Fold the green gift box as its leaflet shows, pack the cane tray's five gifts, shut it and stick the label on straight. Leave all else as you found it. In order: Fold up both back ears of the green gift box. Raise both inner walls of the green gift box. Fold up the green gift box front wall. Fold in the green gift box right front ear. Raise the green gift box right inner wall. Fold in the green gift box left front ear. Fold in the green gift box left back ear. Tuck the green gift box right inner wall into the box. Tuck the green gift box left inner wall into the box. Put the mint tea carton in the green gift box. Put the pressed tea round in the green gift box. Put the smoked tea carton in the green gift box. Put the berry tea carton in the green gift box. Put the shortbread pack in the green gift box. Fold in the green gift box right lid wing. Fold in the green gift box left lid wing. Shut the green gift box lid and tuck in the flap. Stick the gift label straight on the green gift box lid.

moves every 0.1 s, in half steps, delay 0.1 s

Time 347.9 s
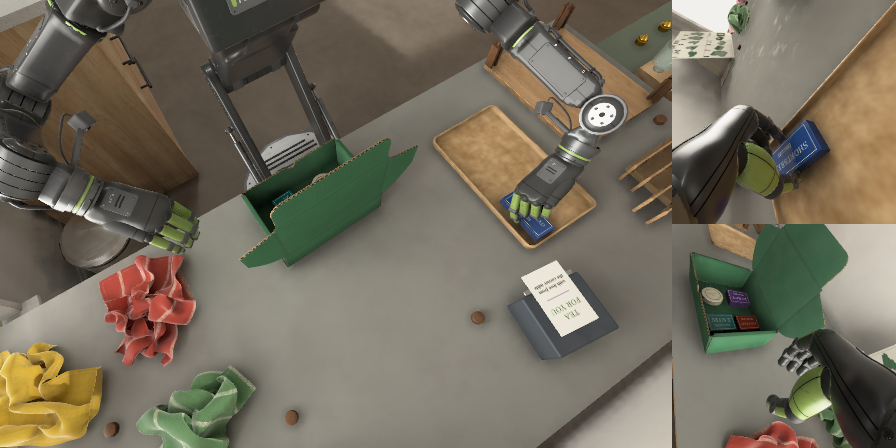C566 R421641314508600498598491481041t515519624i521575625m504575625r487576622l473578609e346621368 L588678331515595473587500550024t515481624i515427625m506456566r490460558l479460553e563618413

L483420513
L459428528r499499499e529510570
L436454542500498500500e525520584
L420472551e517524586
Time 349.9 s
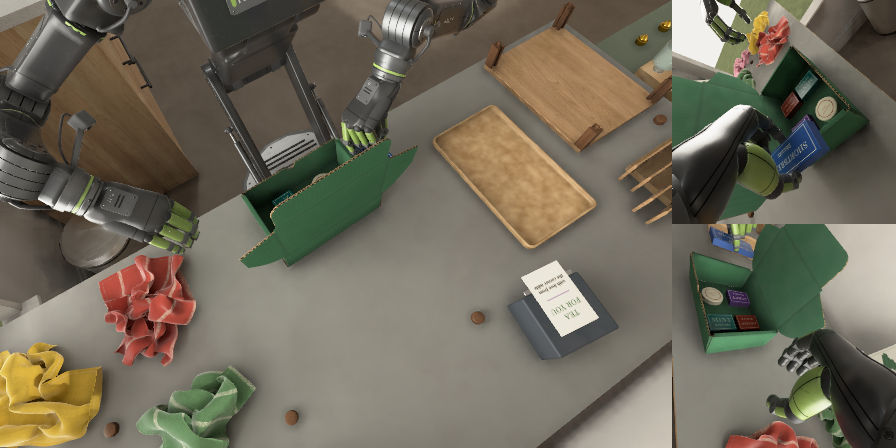C566 R421641314508600498598492481041t515519624i521575625m504575625r487576622l473578609e346621368 L503650356517595474584499555025t515481624i515427625m506455563r490458556l478459551e561634432

L406500443
L408500444500498500500
L408500444
L414504446
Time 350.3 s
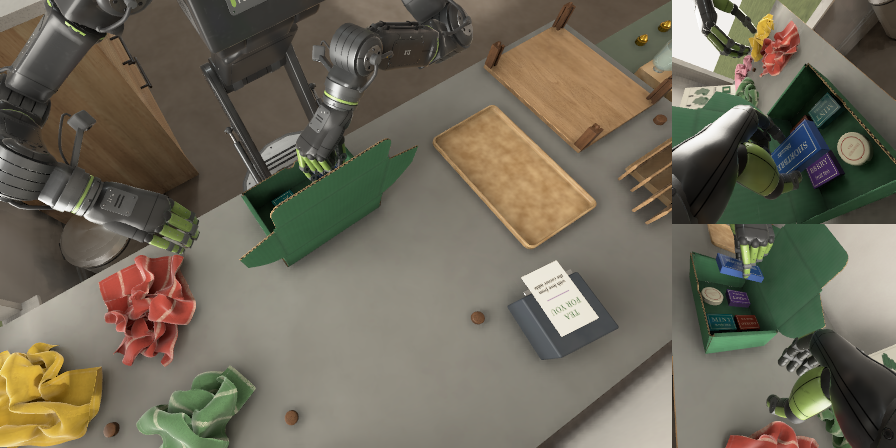C566 R421641314508600498598492481041t515519624i521575625m504575625r487576622l473578609e346621368 L483650344518595475583499556025t515481624i515427625m506455563r490458556l478459551e546637413

L422514451
L445514468
L479504489
hold
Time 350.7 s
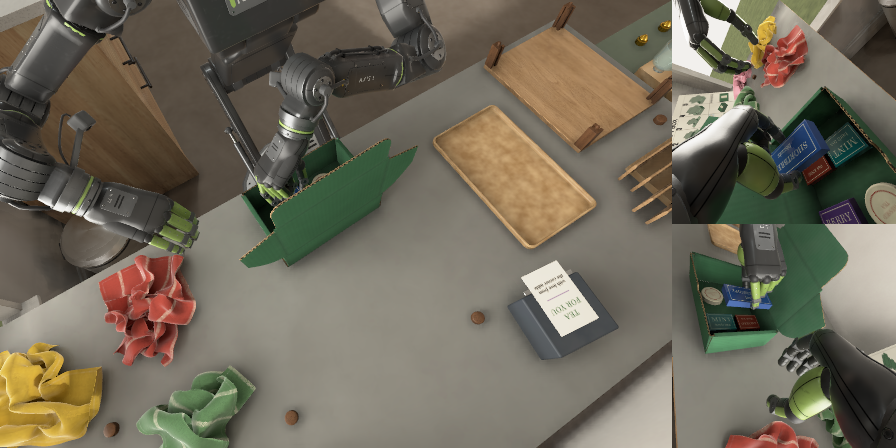C566 R421641313508600498598491481041t515519624i521575625m504575625r487576622l473578609e346621367 L466653333518595475583499556025t515481624i515427625m506455563r490458556l478459551e532636401

L503498502
L502498501499498502500
hold
L501498503
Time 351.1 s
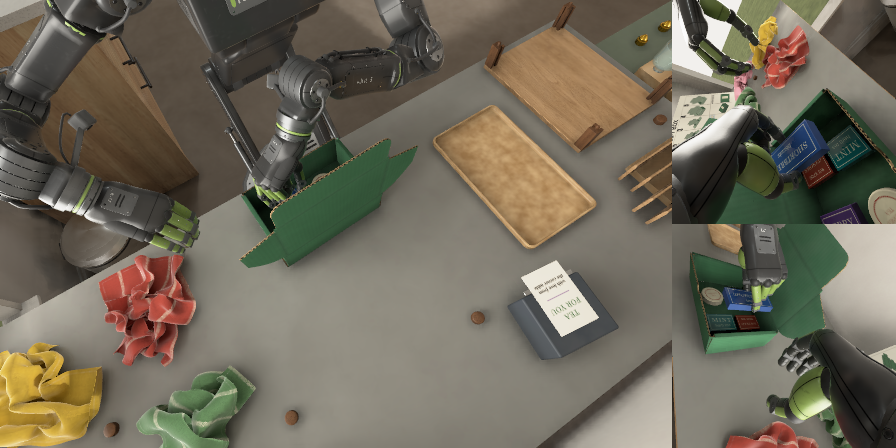C566 R421641314508600498598491481041t515519624i521575625m504575625r487576622l473578609e346621367 L466653333517595475582500557025t515481624i515427625m506455563r490458556l478459551e532636401

L501518503
L502550504
L502570504
L502572504
